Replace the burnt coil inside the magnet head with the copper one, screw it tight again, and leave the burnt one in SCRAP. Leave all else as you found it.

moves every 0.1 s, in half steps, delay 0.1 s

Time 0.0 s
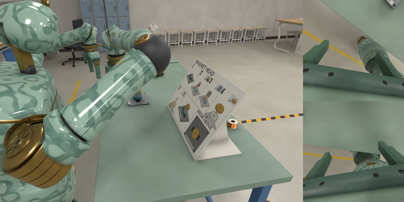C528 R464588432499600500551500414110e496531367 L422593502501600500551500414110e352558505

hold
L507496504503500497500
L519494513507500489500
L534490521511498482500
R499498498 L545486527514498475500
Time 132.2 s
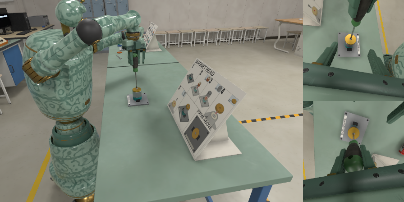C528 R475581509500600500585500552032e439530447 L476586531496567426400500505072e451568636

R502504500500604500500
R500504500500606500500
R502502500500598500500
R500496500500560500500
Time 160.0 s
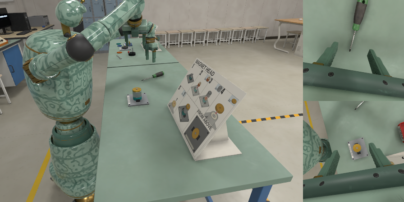C528 R478553502495584554600502506070e436539425 L498602592500600500557500418070e444555640

hold
hold
hold
hold
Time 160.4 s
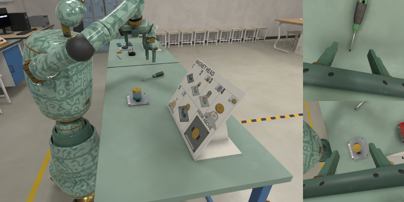C528 R478553502495584554600502506070e436539425 L498602592500600500557500418070e444555640

done
